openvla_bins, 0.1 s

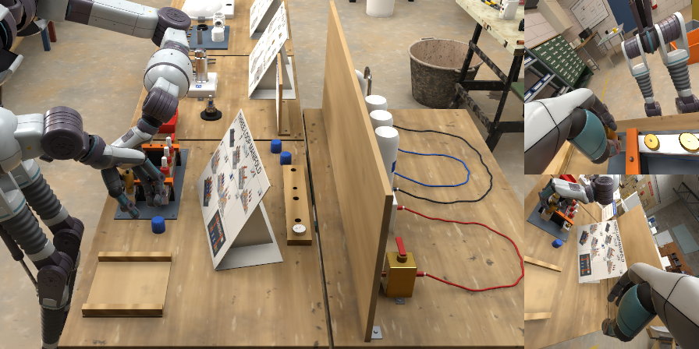R -266 67 1408, 37 89 25, 56 -43 70, 36, tips 21 30 153, 30 86 155, 5 87 155. L -403 6 1894, 0 83 55, 88 -26 39, 21, tips 23 -38 153, 30 -76 154, 5 -82 154. Base. Camera 1185, 1 -83 -56

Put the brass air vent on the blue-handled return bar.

128 128 128 128 128 128 77 128 128 128 128 128 128 128 128 128 129 128 128 128 161 151 13 128 128 128 128 128 128 128 128 128 128 128 128
